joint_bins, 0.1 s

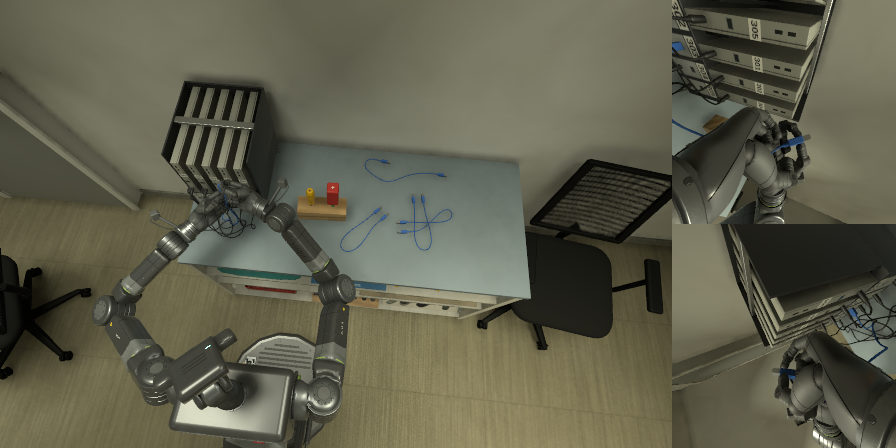R joints 77 3 -43 76 77 -41 125, 619 170 359, 1 90 44, 62 34 -71, 0, tips 17 36 106, 20 56 110, 6 45 62, -10 43 56, -22 42 51. L joints 61 53 -40 113 49 -23 166, 600 153 340, 40 -75 52, -80 -1 59, 18, tips 17 -24 106, 17 -70 106, 7 -43 74, -10 -40 66, -21 -39 59. Torso joints 195. Base. Camera 153 -239 1354, 35 3 -93, 10 -99 1

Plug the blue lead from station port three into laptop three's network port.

128 128 128 128 128 128 128 0 128 128 128 128 128 128 128 128 128 128 128 128 128 128 128 126 130 128 129 129 130 128 63 128 128 128 128 128 128 128 128 128 128 128 128 128 128 128 128 128 128 128
